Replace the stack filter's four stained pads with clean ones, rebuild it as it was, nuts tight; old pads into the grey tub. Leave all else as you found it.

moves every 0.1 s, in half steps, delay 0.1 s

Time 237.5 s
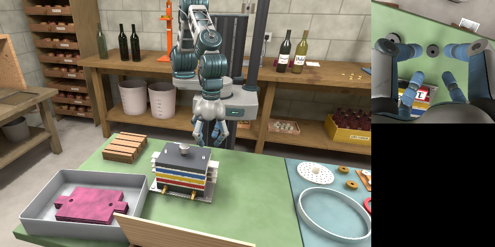C529 R520613422500600501576500435055t500463657i536500657m500537657r463500657e505508480

hold
hold
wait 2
R500500497
hold
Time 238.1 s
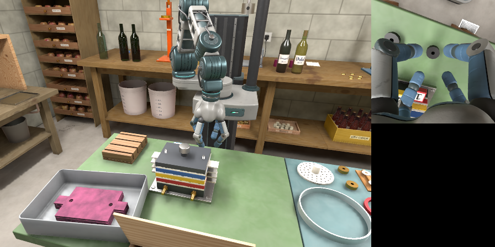C529 R520614422500600500577500436055t500463657i536500657m500537657r463500657e505508480

R501500498
hold
hold
R500530500t500504500i495500500m500495500r505500500
R500560500
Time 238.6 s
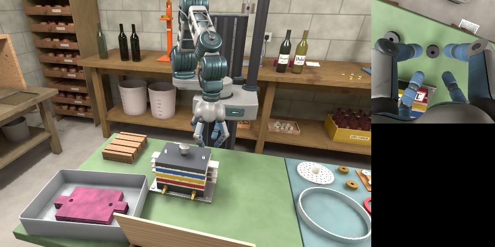C529 R520616422500600500577500436053t500464657i536500657m500536657r464500657e506509478

R500564500t500504500r505500500
R500546500t500504500i495500500m500495500r505500500
R500524500t500504500
R500508500t500502500i496500499m500496499r504500499
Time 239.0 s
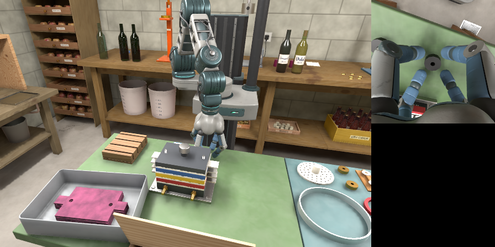C529 R520626422500600501577500436041t500470657i530500657m500530657r470500657e507513473

Rt500506498i491500497m500491497r510500497
Rt500502500i496500499m500496499r504500499
Rt500503501i498500501m500498501r502500501
Rt500502502i499500502m500499502r501500502
